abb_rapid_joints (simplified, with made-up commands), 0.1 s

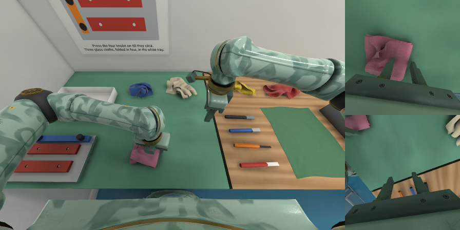R joints 93 38 -81 119 128 -118 40, 424 -133 941, -1 1 -100, 98 -17 -1, 50. L joints 82 26 -96 128 104 -110 127, 323 68 829, 0 2 -100, -19 -98 -1, 42. Torso joints 268. Base. Head 0 55. Camera 168 0 1292, 57 0 -82, 0 -100 0
T_ROB_R: MoveAbsJ [93.1,38.3,-80.9,119.0,127.5,-118.5,40.2], v10, fine, tool0;
T_ROB_R: g_MoveTo 49.6;
T_ROB_L: MoveAbsJ [82.3,25.7,-96.1,127.9,104.3,-109.6,127.4], v10, fine, tool0;
T_ROB_L: g_MoveTo 41.8;
Set_torso [268.0];
Set_base [0.0,0.0,0.0];
Set_head [-0.1,55.0];

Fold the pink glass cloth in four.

T_ROB_L: MoveAbsJ [81.4,25.3,-96.9,127.2,102.7,-109.6,127.5], v60, fine, tool0;
Set_base [0.0,0.1,0.0];
Set_head [-0.2,55.1];
